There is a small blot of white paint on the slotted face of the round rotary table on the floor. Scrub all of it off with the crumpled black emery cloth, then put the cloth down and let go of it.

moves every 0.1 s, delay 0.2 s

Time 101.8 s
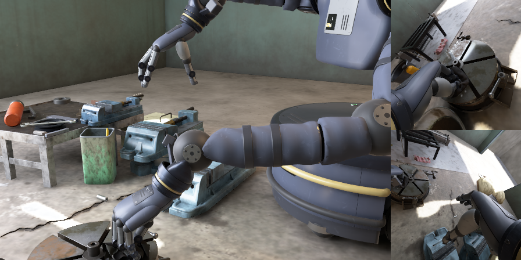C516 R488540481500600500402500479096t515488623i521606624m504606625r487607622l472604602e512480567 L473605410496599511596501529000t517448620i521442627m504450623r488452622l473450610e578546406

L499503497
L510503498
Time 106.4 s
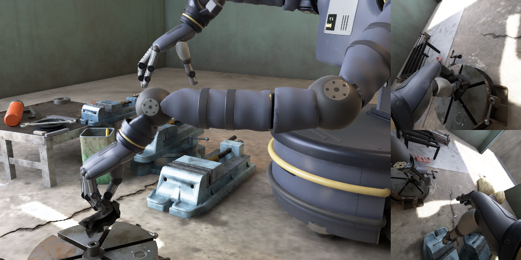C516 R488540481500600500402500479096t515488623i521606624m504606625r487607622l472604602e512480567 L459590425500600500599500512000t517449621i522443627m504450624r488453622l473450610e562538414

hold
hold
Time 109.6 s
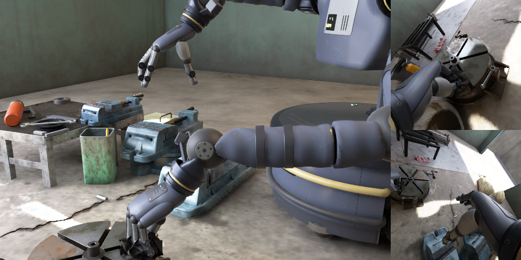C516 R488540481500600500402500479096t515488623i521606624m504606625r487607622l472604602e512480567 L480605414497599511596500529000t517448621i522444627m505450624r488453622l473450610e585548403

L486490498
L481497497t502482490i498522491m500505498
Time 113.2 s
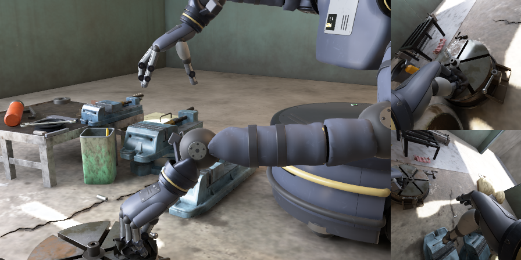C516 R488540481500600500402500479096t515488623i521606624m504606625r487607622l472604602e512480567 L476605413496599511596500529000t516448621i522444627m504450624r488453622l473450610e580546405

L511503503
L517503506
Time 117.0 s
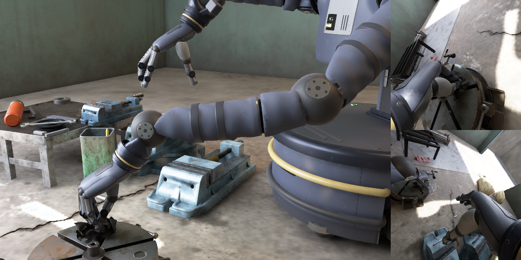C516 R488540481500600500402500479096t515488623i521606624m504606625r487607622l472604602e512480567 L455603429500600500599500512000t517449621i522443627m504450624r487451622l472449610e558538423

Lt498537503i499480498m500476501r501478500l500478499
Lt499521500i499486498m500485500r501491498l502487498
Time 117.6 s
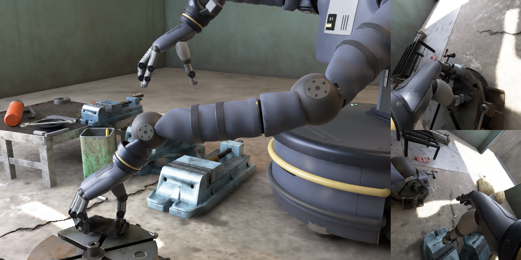C516 R488540481500600500402500479096t515488623i521606624m504606625r487607622l472604602e512480567 L455603429500600500599500512050t515485624i521421625m504420625r488421622l472418610e558538423

hold
hold
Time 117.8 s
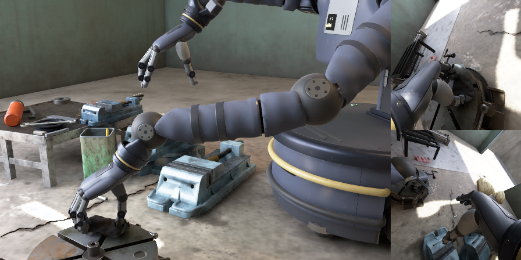C516 R488540481500600500402500479096t515488623i521606624m504606625r487607622l472604602e512480567 L455603429500600500599500512051t515486624i521421625m504420625r488420622l473418610e558538423

L500499500
Lt500500501
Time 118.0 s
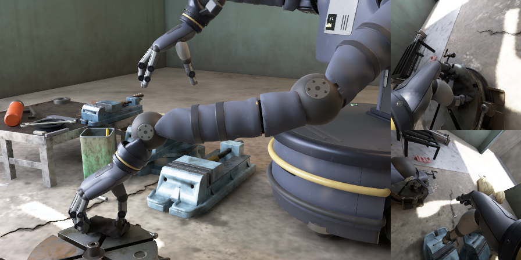C516 R488540481500600500402500479096t515488623i521606624m504606625r487607622l472604602e512480567 L455603429500600500599500512052t515487624i520420625m504420625r488420622l473418610e558538423

Lt500499500i501501500
L500499500
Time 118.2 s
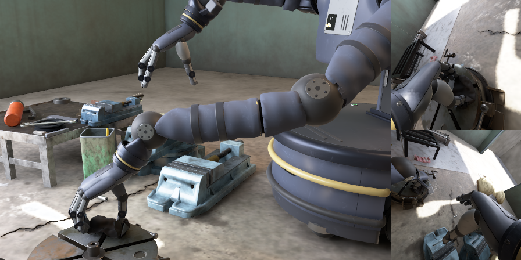C516 R488540481500600500402500479096t515488623i521606624m504606625r487607622l472604602e512480567 L455603429500600500599500512053t515487624i520420625m504420625r488420622l473418610e558538423

Lt500499500
hold
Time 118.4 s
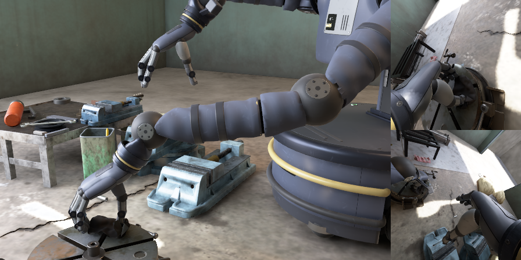C516 R488540481500600500402500479096t515488623i521606624m504606625r487607622l472604602e512480567 L455603429500600500599500512051t515486624i521420625m504420625r488420622l473418610e558538423

hold
L500492500t500509500i500491500m500491500r500491500l500491499
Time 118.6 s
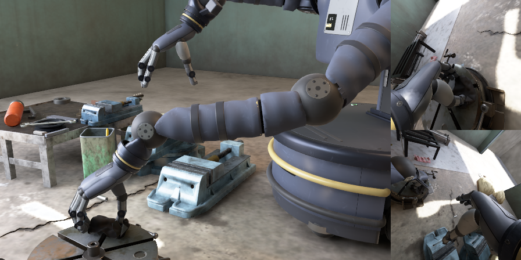C516 R488540481500600500402500479096t515488623i521606624m504606625r487607622l472604602e512480567 L455603429500600500599500512051t515486624i521420625m504420625r488420622l473418610e558538423

L500483500t500517500i500483500m500483500r500483500l500485496
L500476500t500522499i500477499m500477500r500476500l500482493e501495488
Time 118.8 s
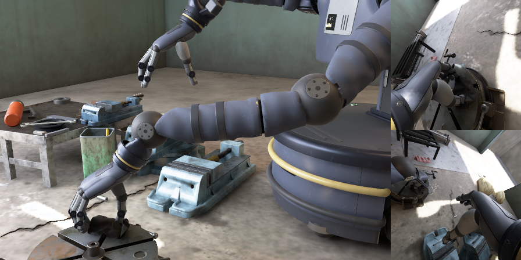C516 R488540481500600500402500479096t515488623i521606624m504606625r487607622l472604602e512480567 L455601429500600500599500512055t515488625i521418625m504418625r487418622l473415610e558538422

L500473501t500518498i500483499m500482500r500485500
L502469500r500492499l499492496
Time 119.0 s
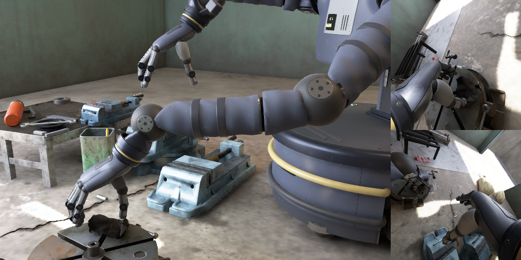C516 R488540481500600500402500479096t515488623i521606624m504606625r487607622l472604602e512480567 L455596430500600500599500512084t515502625i521403625m504403626r487403622l473403606e558537420

L506467500r500496500
L512464500r500497500l500499500
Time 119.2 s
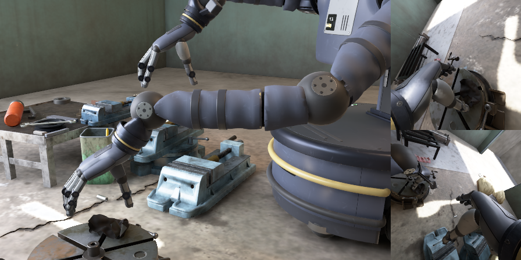C516 R488540481500600500402500479096t515488623i521606624m504606625r487607622l472604602e512480567 L456589430500600500599500512096t515511623i521394624m504394626r487396622l472397603e559536417

L519462502500499499500r500499500
L526461502
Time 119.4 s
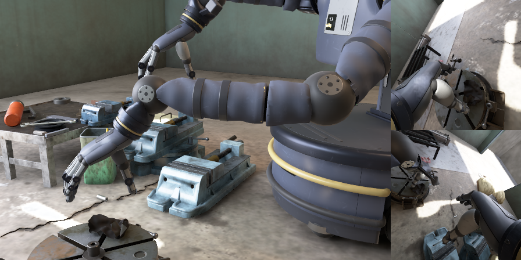C516 R488540481500600500402500479096t515488623i521606624m504606625r487607622l472604602e512480567 L458581429500600500599501512096t515512623i521394624m504394625r487393622l472395602e561536413

L530460502
L531462502501499500500
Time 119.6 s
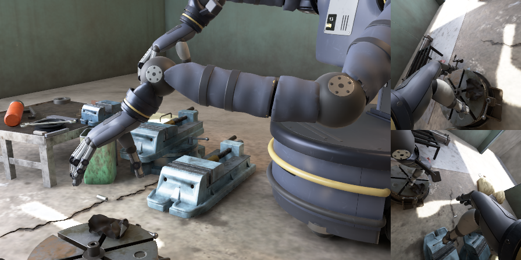C516 R488540481500600500402500479096t515488623i521606624m504606625r487607622l472604602e512480567 L464573430500600499599500513096t515512623i521394624m504393625r487393622l472397603e564536409

L529465502e513494481
L523473501500500499500
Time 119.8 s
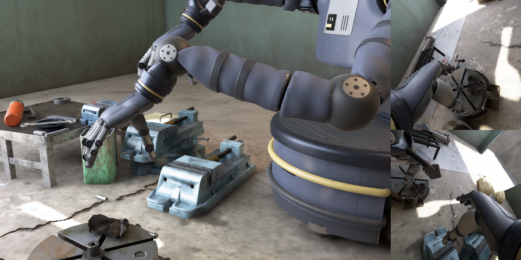C516 R488540481500600500402500479096t515488623i521606624m504606625r487607622l472604602e512480567 L471564430499600500599501514096t515512623i521394624m504393625r487393622l473397603e568536404

L515482501
L507492501
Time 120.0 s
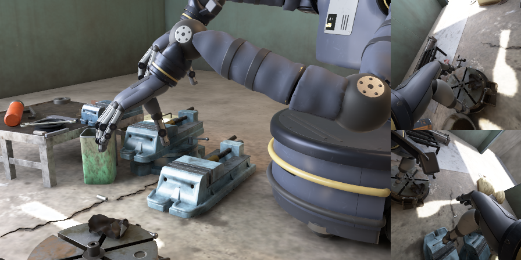C516 R488540481500600500402500479096t515488623i521606624m504606625r487607622l472604602e512480567 L476558431499600500599501514096t515512623i521394624m504393625r487393622l473397603e570534400

hold
hold
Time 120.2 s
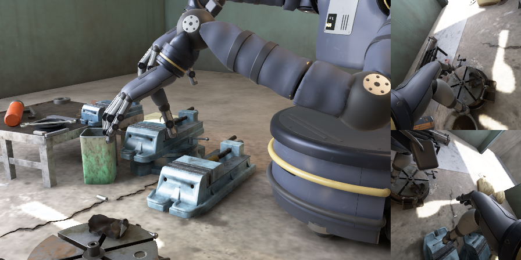C516 R488540481500600500402500479096t515488623i521606624m504606625r487607622l472604602e512480567 L478556431500600500599500514096t515512623i521394624m504393625r487393622l473397603e570534400

hold
hold
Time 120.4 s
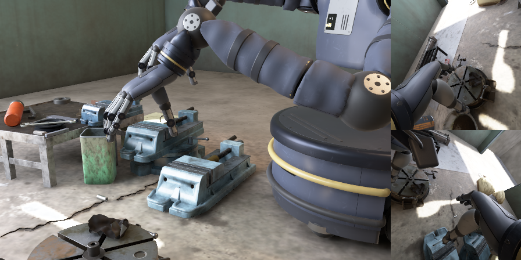C516 R488540481500600500402500479096t515488623i521606624m504606625r487607622l472604602e512480567 L478556431500600500599500514096t515512623i521394624m504393625r487393622l473397603e570534400

hold
hold
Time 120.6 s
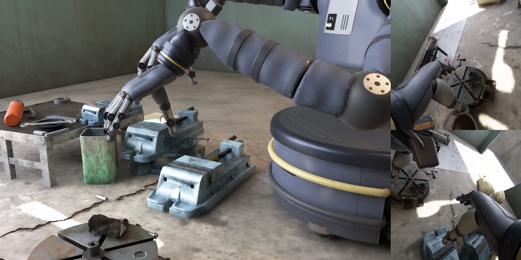C516 R488540481500600500402500479096t515488623i521606624m504606625r487607622l472604602e512480567 L478556431500600500599500514096t515512623i521394624m504393625r487393622l473397603e570534400

hold
hold
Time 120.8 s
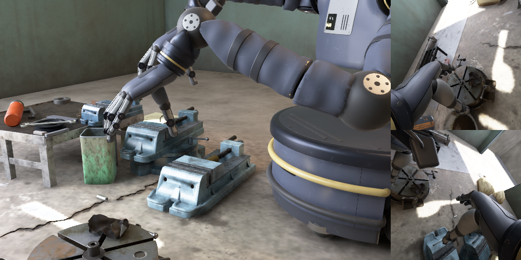C516 R488540481500600500402500479096t515488623i521606624m504606625r487607622l472604602e512480567 L478556431500600500599500514096t515512623i521394624m504393625r487393622l473397603e570534400

hold
hold
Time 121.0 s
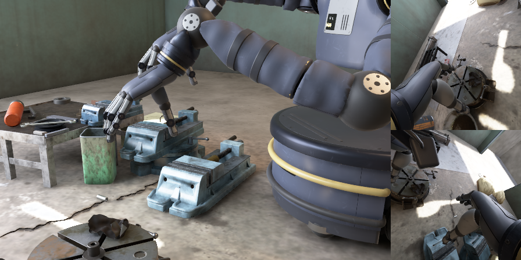C516 R488540481500600500402500479096t515488623i521606624m504606625r487607622l472604602e512480567 L478556431500600500599500514096t515512623i521394624m504393625r487393622l473397603e570534400

hold
hold
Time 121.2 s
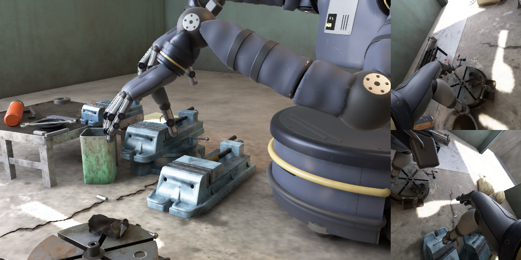C516 R488540481500600500402500479096t515488623i521606624m504606625r487607622l472604602e512480567 L478556431500600500599500514096t515512623i521394624m504393625r487393622l473397603e570534400

hold
hold
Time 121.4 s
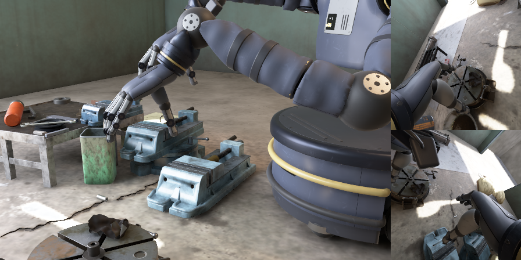C516 R488540481500600500402500479096t515488623i521606624m504606625r487607622l472604602e512480567 L478556431500600500599500514096t515512623i521394624m504393625r487393622l473397603e570534400

hold
hold
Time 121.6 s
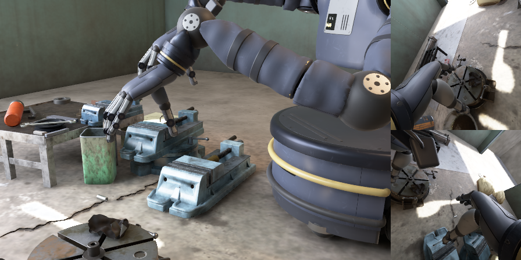C516 R488540481500600500402500479096t515488623i521606624m504606625r487607622l472604602e512480567 L478556431500600500599500514096t515512623i521394624m504393625r487393622l473397603e570534400

done
